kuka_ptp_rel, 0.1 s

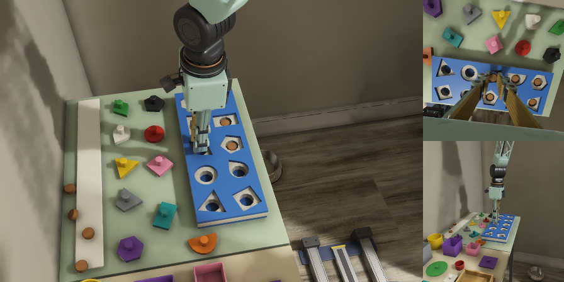R joints 44 40 113 5 24 -48, 553 -492 852, 5 0 -100, 0 -100 0, 23. Torso joints 92. Camera 639 133 1644, -11 -61 -79, -98 19 0

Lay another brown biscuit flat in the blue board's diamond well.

PTP_REL {A1 0.00, A2 0.19, A3 0.10, A4 0.06, A5 -0.31, A6 -0.07}
GRIP(22.2)
